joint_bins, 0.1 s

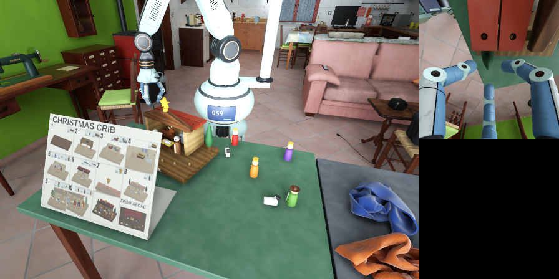R joints 57 19 129 11 28 -11, 200 -316 177, 2 0 -100, 56 -83 2, 42, tips 0 -30 147, 25 14 147, -25 14 147. Torso joints 311. Base. Camera 1088 76 559, -84 -11 -54, -14 99 0

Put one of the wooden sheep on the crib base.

122 118 129 124 137 132 77 128 128 128 128 128 128 128 128 128 128 128 128 128
